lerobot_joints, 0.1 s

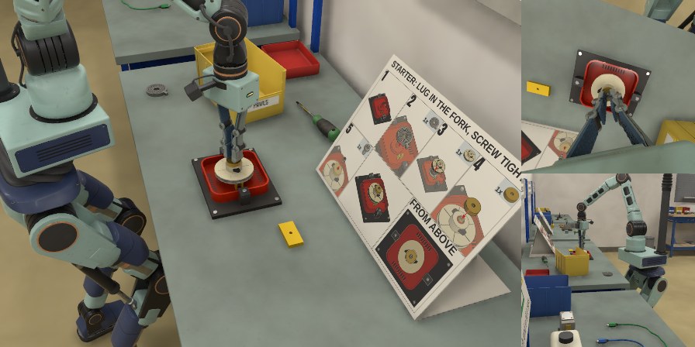R joints 94 24 47 116 -23 50 -49, 276 -340 89, 0 0 -100, -27 96 0, 10. Torso joints 328. Base. Camera -156 -1090 729, 43 65 -63, 83 -55 0
{"j1.pos": 93.6, "j2.pos": 24.3, "j3.pos": 47.3, "j4.pos": 115.6, "j5.pos": -23.4, "j6.pos": 50.1, "j7.pos": -48.9, "grip.pos": 7, "t1.pos": 327.7, "forward.pos": 0.0, "left.pos": 0.0, "turn_left.pos": 0.0}

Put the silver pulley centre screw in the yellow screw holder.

{"j1.pos": 100.0, "j2.pos": 27.0, "j3.pos": 55.5, "j4.pos": 116.0, "j5.pos": -28.7, "j6.pos": 51.3, "j7.pos": -74.3, "grip.pos": 5, "t1.pos": 327.5, "forward.pos": -0.1, "left.pos": 0.1, "turn_left.pos": 0.0}
